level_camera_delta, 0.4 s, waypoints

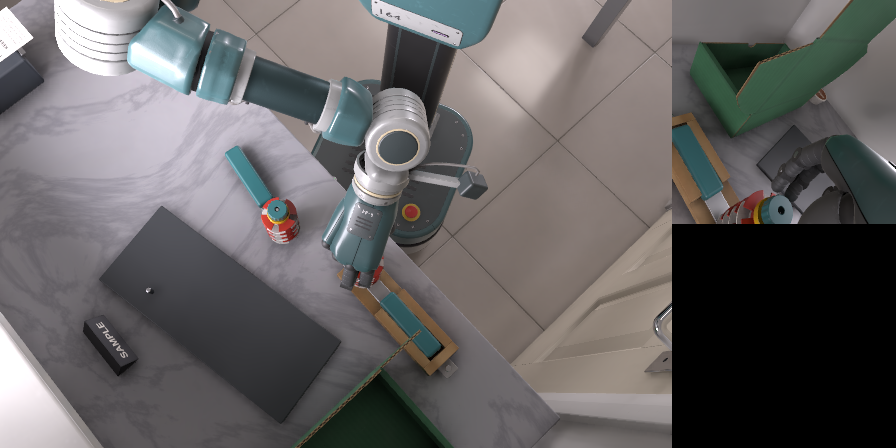R 37 843 176, 1 100 1, -39 1 -92, 34, tips 15 23 124, 24 71 125, 6 72 126, -10 41 61, -22 39 55. Camera 981, -1 97 25, 100 1 0

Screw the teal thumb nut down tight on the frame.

R499499501499406498501t500500500i500501500m500500500r500499505l500499504
